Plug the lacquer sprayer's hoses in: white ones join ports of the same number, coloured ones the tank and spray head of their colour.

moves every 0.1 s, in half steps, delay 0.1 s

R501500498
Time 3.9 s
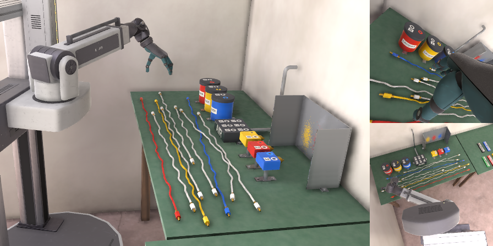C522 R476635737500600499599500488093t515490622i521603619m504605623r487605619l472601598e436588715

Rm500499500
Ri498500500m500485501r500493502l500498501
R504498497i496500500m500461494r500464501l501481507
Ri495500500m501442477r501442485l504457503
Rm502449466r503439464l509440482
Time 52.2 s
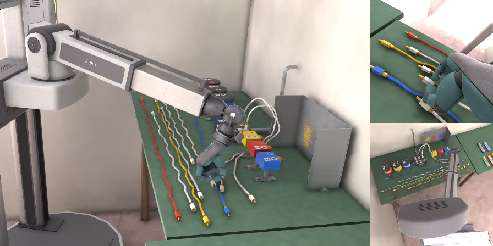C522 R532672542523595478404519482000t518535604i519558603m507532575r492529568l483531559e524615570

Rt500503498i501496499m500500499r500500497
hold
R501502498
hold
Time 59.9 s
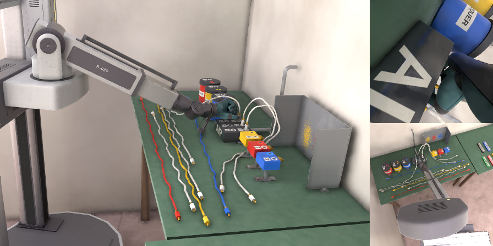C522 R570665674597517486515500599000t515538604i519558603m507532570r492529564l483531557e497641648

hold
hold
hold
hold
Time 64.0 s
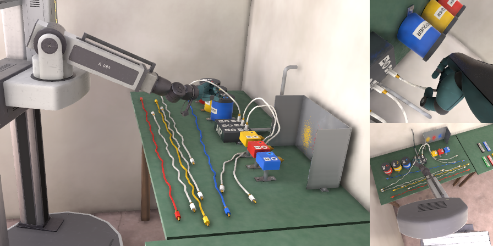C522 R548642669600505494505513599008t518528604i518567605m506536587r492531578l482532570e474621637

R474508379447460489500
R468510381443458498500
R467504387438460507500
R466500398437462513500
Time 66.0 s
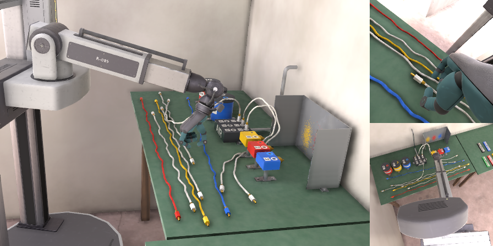C522 R518670600519597488406514468008t518528604i518567605m506536587r492531578l482532570e509611619

hold
R498516486t499503500i500497500
R497530471500502500500t500506498i501494498m500500498r500500499l501500499
R496536473t500501500i500499500m500500499r499500500l500500501
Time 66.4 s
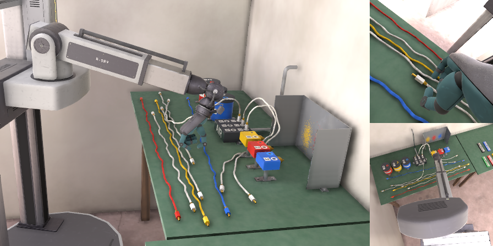C522 R517673597519597488406514469005t517531604i518565605m506536587r492531578l482532570e509614616

R498534481t500501499i500497499l500500501
R498528490t501508496i502490495m500499498r500499497l501500498
R500520496t500499500i499500500m500500501r500500499l501500500
R503516499t500499501i499503501r501500500
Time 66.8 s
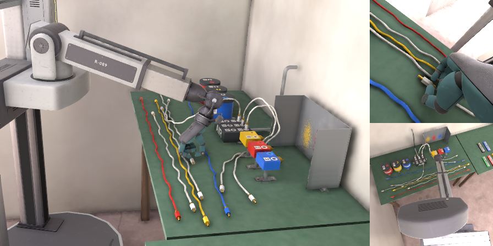C522 R517679594519597488406514469000t518534602i519560603m506536586r491531577l482532569e509619614

R504514500r500500501
R504512500
R503510499
hold
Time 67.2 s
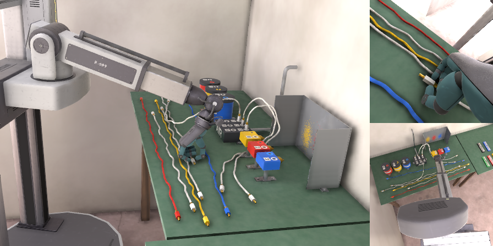C522 R517681595519597487406514469002t518532604i518564604m506536587r492531578l482532570e510621614

Ri500500501
hold
Ri500501501
Rt500502500i500499501
Rt499505500i500496500
hold
Ri501496499
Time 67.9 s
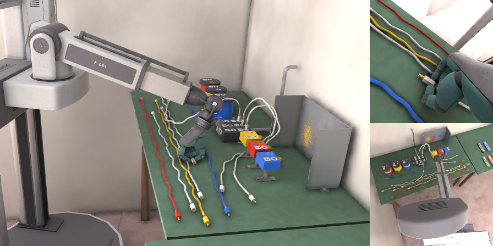C522 R517681595519597487406514469000t517535604i518561604m506536587r492531578l482532570e510622614

Rt500500499i500498499
Rt501503498i501495498m500499497r500499497l501500498
R501504498t501507496i501492496m500498496r500499496l501499496
Rt501508496i502492496m500498496r500499496l502499496
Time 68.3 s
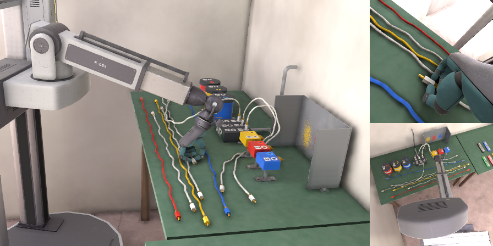C522 R517682595519597488406514469000t518536603i519560604m506535584r492531576l482531568e510622614

R501500498i502492496m500498496r500499496l502499496
R501494498m500498496r500499496l502500496
R501484498t501508496m500499496r500499496l501499496
R501478498m500499496r500499496l501499496
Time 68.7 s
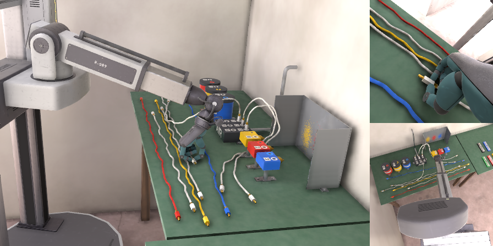C522 R517680595519597488406514469000t518536604i520558603m506533580r492529572l484530563e509620614

R500474500i500494497m500499496r500499496l500500497
R502470501m500499496r500499496
R503470499m500499496r500499496l500501498
R501480498m500499496r500500496l500501498
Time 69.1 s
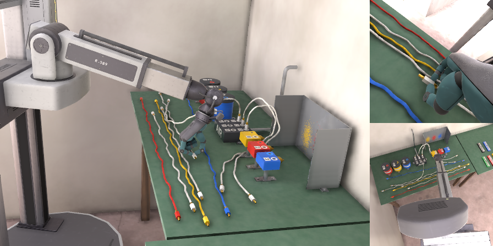C522 R517673595519597488406514469000t518537604i519558603m507532574r492528567l483531559e509615615

hold
R501500498m500500497r500500497l500500499
hold
R501494498501502498500t501509494i502492495m500501498r500501498
R501464498508504488500t502514491i503488492m500501500l501500501
